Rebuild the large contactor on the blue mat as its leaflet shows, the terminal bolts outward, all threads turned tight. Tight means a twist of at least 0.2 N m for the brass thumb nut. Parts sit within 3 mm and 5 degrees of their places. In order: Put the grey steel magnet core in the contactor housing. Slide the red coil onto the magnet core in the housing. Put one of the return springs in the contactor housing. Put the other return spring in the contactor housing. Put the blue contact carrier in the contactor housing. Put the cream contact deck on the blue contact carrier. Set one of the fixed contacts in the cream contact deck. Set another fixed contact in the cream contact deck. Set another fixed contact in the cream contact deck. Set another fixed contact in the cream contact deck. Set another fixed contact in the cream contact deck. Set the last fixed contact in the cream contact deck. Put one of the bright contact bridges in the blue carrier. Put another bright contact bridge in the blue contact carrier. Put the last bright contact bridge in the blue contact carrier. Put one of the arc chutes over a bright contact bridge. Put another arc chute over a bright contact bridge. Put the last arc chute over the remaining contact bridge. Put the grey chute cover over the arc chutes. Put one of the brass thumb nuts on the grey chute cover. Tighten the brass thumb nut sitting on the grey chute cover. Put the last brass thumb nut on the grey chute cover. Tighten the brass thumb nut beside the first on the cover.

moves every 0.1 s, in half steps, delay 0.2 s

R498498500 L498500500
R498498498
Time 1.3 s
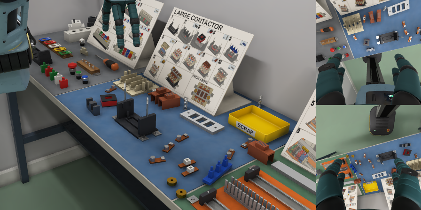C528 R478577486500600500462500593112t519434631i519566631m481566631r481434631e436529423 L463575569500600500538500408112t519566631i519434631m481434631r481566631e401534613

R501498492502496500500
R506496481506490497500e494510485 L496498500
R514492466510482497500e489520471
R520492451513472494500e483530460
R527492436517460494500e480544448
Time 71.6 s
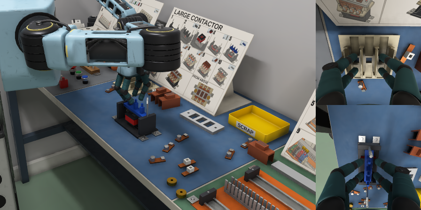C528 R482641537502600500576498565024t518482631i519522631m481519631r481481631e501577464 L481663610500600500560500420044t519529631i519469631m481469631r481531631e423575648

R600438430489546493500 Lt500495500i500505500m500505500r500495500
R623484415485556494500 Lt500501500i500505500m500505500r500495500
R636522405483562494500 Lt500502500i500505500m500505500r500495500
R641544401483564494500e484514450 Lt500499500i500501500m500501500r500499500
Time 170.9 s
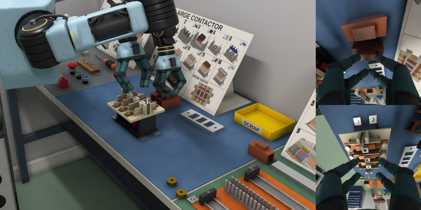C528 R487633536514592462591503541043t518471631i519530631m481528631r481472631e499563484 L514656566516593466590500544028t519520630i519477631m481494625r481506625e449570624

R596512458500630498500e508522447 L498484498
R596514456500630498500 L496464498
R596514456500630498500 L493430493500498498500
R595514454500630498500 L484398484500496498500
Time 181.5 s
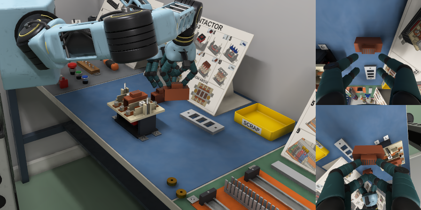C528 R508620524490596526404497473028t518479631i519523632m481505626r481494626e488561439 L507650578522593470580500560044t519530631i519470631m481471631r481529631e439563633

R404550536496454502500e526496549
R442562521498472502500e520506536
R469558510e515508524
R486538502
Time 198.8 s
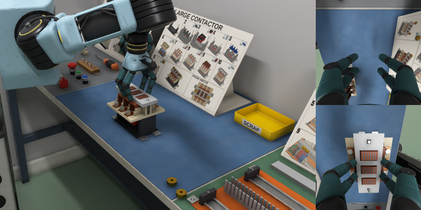C528 R485640535499600500420499439049t519468630i519534631m481533631r481468631e496555465 L482630591500600500580500560045t519531631i519470631m481470631r481530631e426547636

hold
R498500500
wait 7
Rt500523494i500462486m500462486r500536487
Rt500511498i500482496m500482496r500517496
Rt500499500i500501500m500501500r500499500
Rt500497500i500503500m500503500r500497500
Rt500496500i500504500m500504500r500496500
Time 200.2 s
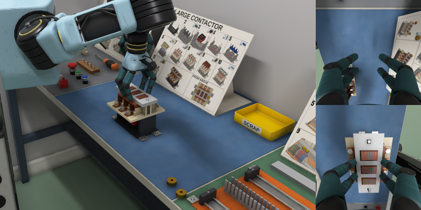C528 R485640535499600500420499439051t519468630i519535631m481535631r481467631e496555465 L482630591500600500580500560045t519531631i519470631m481470631r481530631e426547636

R498502498i500502500m500502500
hold
R498500498t500499500i500499500
Rr500499500
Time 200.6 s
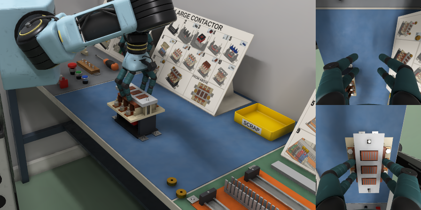C528 R485640535499600500420499439058t519464630i519538631m481538631r481464631e496555465 L482630591500600500580500560045t519531631i519470631m481470631r481530631e426547636

R498488498r500499500
R498474498
R501448490500498500500
R505424477500494500500
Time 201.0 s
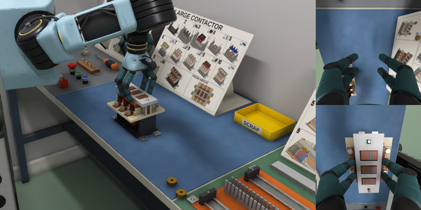C528 R485638535499600500420499439057t519464630i519537631m481538631r481463631e496555464 L482630591500600500580500560045t519531631i519470631m481470631r481530631e426547636

R519430439502486500500
R532460394502478502500
R544500358504472504500t500499501
R549528339504468504500e432576335
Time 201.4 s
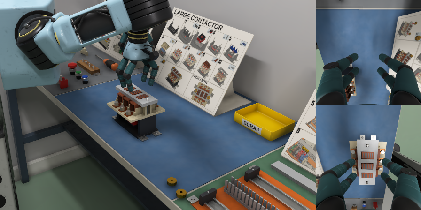C528 R487629528499600501424500435057t519464630i519537631m481538631r481463631e492554453 L482630592500600500580500560045t519531631i519470631m481470631r481530631e426547636

R551546333502466504500e417598341
R549552333502464504500e400612355
R549554333500464504500e393618378
R548556331500464504500
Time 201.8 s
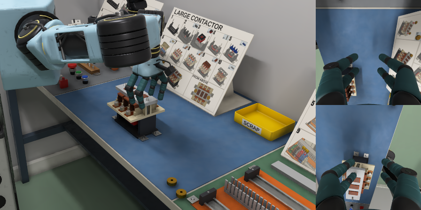C528 R496634503496600504437501423058t519462631i519537631m481538631r481463631e480568427 L482630591500600500580500560045t519531631i519470631m481470631r481530631e426547636

R548562331500466502500
R547568335500468502500
R538580361498472502500
R528590394498478502500
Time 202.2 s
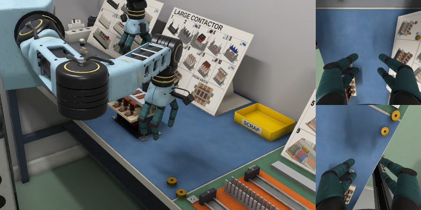C528 R504643477494600505452502412058t519462631i519537631m481538631r481463631e462583413 L482630591500600500580500560045t519531631i519470631m481470631r481530631e426547636

R516588432
R508574463
R504550481
R499528492498498498500
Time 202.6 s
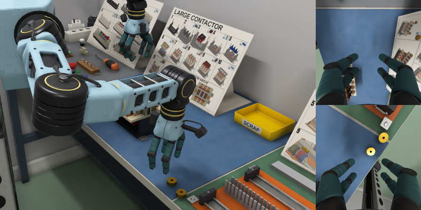C528 R508656464491600505461501408058t519462631i519537631m481538631r481463631e457586411 L482630591500600500580500560045t519531631i519470631m481470631r481530631e426547636

hold
hold
hold
hold
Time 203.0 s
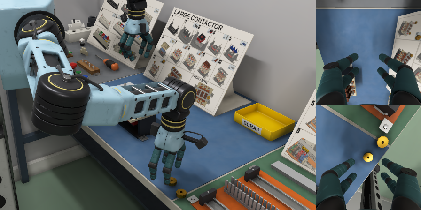C528 R508659463492600504461500408058t519462631i519537631m481538631r481463631e457586411 L482630591500600500580500560045t519531631i519470631m481470631r481530631e426547636

R498514502t500505500i500495500m500495500r500505500
R498528504
R498534504t500505500i500495500m500495500r500505500
R498532502t500505500i500495500m500495500r500505500
Rt500505500i500495500m500495500r500505500
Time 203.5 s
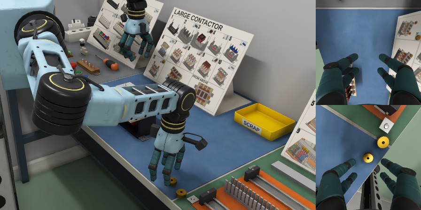C528 R508662463492600504461500408051t519467631i519534631m481534631r481467631e458586412 L482630591500600500580500560045t519531631i519470631m481470631r481530631e426547636

Rt500504499i500495499m500495499r500505499
Rt500510498i500485497m500485497r500515497
Rt500501500i500499500m500499500r500501500
hold
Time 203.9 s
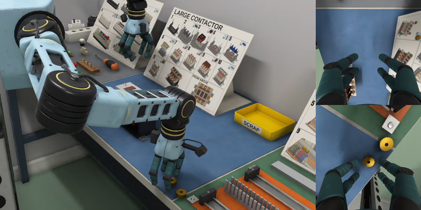C528 R508665463492600504461500408040t519472631i519528631m481529631r481472631e459585412 L482630591500600500580500560045t519531631i519470631m481470631r481530631e426547636

hold
R498500502t500506500i500495501m500495501r500505501
Rt500512500i500489500m500489500r500511500
Rt500512500i500488500m500488500r500512500
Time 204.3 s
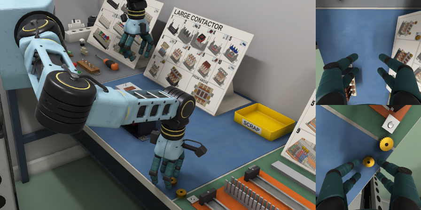C528 R508666463492600504461500408038t519473631i519527631m481528631r481473631e459585412 L482630591500600500580500560045t519531631i519470631m481470631r481530631e426547636

Rt500505500i500495500m500494500r500505500
R498500500t500506497i500489496m500491496r500509496
Rt500515492i500474487m500479489r500521489
Rt500524487i500463478m500468480r500532480
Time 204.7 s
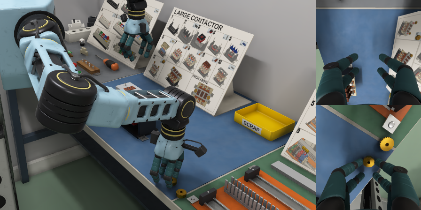C528 R508666463492600504461500408022t519482632i519520632m481517631r481484631e459585412 L482630591500600500580500560045t519531631i519470631m481470631r481530631e426547636

R496496500m500474484r500526484
R496482502500498500500t500524488i500463478m500478486r500522486
R497462506500492500500
R495442523500466500500
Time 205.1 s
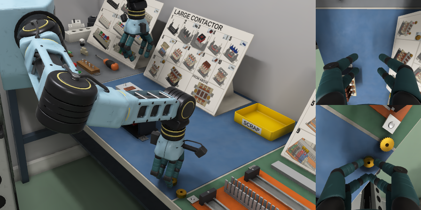C528 R508666463492600504461500408018t519484629i519518631m481505625r481495625e459585412 L482630591500600500580500560045t519531631i519470631m481470631r481530631e426547636

R493428541500434500500
R489432560500404500500
R486440572500386500500
R485450576500376500500
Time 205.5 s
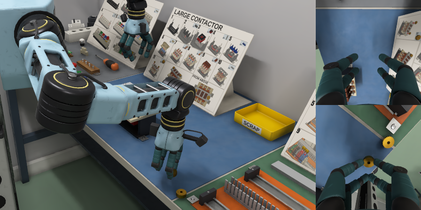C528 R508657467492600502481500402018t519484629i519518631m481505626r481495626e461584413 L482630591500600500580500560045t519531631i519470631m481470631r481530631e426547636

R483454579500372500500
R483458579500370500500
R483458579500370500500
R483458581500370500500e562466549
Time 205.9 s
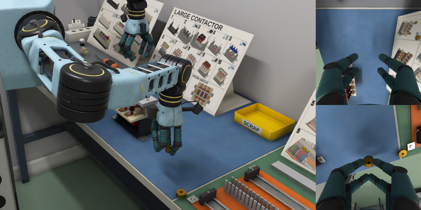C528 R506649478492600496545500411018t519484629i519518631m481505626r481495626e470581418 L482630591500600500580500560045t519531631i519470631m481470631r481530631e426547636

R483458581500370500500
R483458579500368500500t500523489i500462477
R483458577500368502500
R483458577500368502500
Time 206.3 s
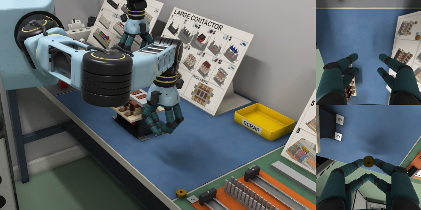C528 R504643491497600492592499462018t519484629i519518631m481505626r481495626e480576425 L482630591500600500580500560045t519531631i519470631m481470631r481530631e426547636

R485458578500370500500
R485458578500370500500e541470560
R485458578500370500500e537470558
R483458577500370502500e531466557
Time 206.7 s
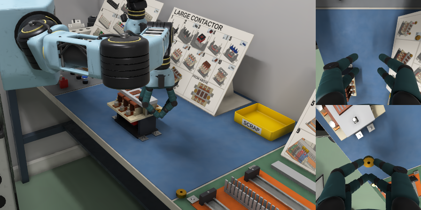C528 R502637503503600491595500531018t519484629i519518631m481505626r481495626e487571434 L482630591500600500580500560045t519531631i519470631m481470631r481530631e426547636

R483460575500372502500
R486468568500384500500
R487480560500400500500
R491502541502428500500
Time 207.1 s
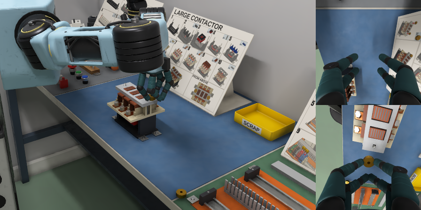C528 R500630515507600495553500585018t519484629i519518631m481505626r481495626e492567443 L482630591500600500580500560045t519531631i519470631m481470631r481530631e426547636

R493520525502456500500
R495522511
hold
hold
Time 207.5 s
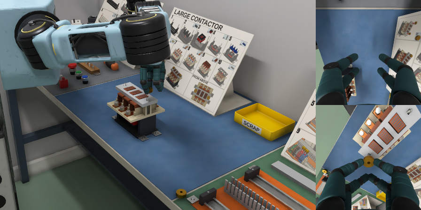C528 R499630521509600498517500599018t519484629i519518631m481505626r481495626e494567446 L482630591500600500580500560045t519531631i519470631m481470631r481530631e426547636

hold
R498500500500500500500
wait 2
R498504498500498498500
R498508496502496498500
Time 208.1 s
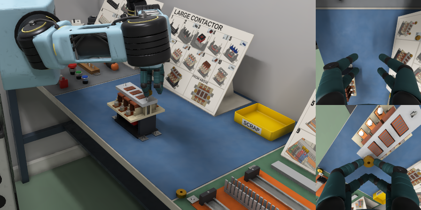C528 R499632522509600499515500599018t519484629i519518631m481505626r481495626e494568447 L482630591500600500580500560045t519531631i519470631m481470631r481530631e426547636

R496512496502496498500
R498512496
R498512498
R498512498t499523490i501462476
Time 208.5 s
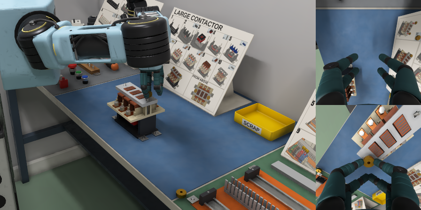C528 R499634521510600500513499599018t519484629i519518631m481505626r481495626e494568446 L482630591500600500580500560045t519531631i519470631m481470631r481530631e426547636

hold
R498506500
hold
hold
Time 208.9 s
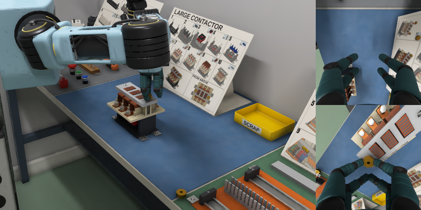C528 R498635521510599500513499599018t518483630i519517630m481505626r481495626e494569446 L482630591500600500580500560045t519531631i519470631m481470631r481530631e426547636

R495502493500548498500
R492502487500598498500e503494508
R488502483500640498500e504490514
R484502484500658500500e504490514
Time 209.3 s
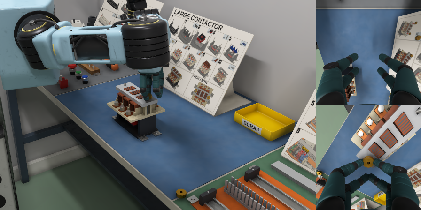C528 R498635521510599498531499595018t518483630i519517630m481505626r481495626e494569446 L482630591500600500580500560045t519531631i519470631m481470631r481530631e426547636

R480504486498664500500e506494513
R479502490498666500500e504492514
R477502497498666500500
R476502501498666498500
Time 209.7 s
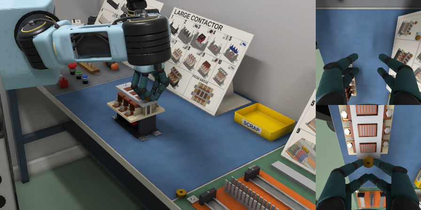C528 R496635518504599491592499540018t518483630i519517630m481505626r481495626e495567448 L482630591500600500580500560045t519531631i519470631m481470631r481530631e426547636

R477502507498666498500
R479504511500668500500e500496504
R482504516500668500500
R486502518500668500500
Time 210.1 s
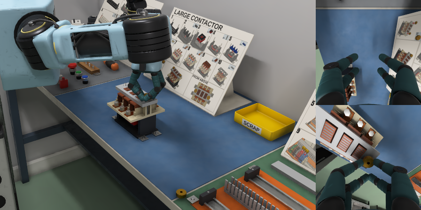C528 R492635518496599490589499454018t518483630i519517630m481505626r481495626e495567449 L482630591500600500580500560045t519531631i519470631m481470631r481530631e426547636

R490502521498668500500
R495502523500666500500e496492498
R501504524500666500500
R505504524500666500500
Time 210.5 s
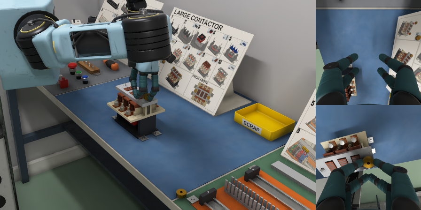C528 R490635521490599497520499402018t517483630i519517630m481505626r481495626e494566448 L482630591500600500580500560045t519531631i519470631m481470631r481530631e426547636

R511502521500668500500
R514502518500668500500e495488495
R518502514500668500500e493484495
R522504512502666500500e494484497
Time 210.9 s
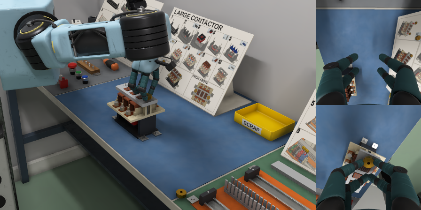C528 R491635525492600505436499423017t517484630i519517630m481505626r481495626e494565447 L482630591500600500580500560045t519531631i519470631m481470631r481530631e426547636

R523504505502666500500e494486497
R524502501502666500500e496486498
R524502495502666500500e496486500
R521504489500668500500e496484504
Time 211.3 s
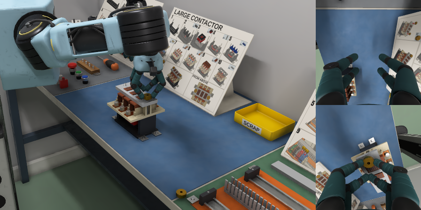C528 R494635526499599510400499501017t518484630i519517630m481505626r481495626e492562447 L482630591500600500580500560045t519531631i519470631m481470631r481530631e426547636

R518504486500668500500e497482506
R514504484500658500500e499484508
R509502487502618498500e499488508
R505502491t501523489i499463477
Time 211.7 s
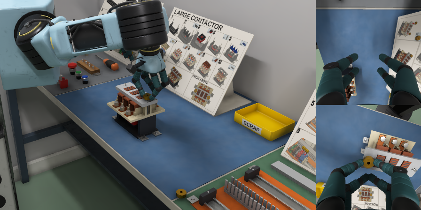C528 R498635525507600507437499578017t518484630i519517630m481505626r481495626e492559447 L482630591500600500580500560045t519531631i519470631m481470631r481530631e426547636

Ri499463477
Ri499463477
R500504498500504500500i498463477
Ri498463477
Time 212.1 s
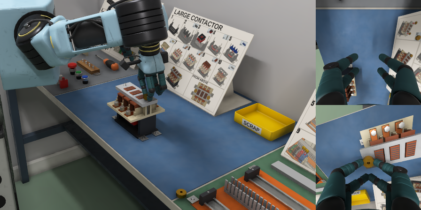C528 R498635524509599505462499593017t519484630i519517630m481505626r481495626e492558448 L482630591500600500580500560045t519531631i519470631m481470631r481530631e426547636

Rt500518492i499470484m500483490r500517490
R500502500498498500500t500506498i499489496m500494497r500506497
R498502502498488500500t500499500i500501500m500501500r500499500
R495500509498448500500t500497500i500503500m500503500r500497500
R491500513498402500500t500496500i500504500m500504500r500496500
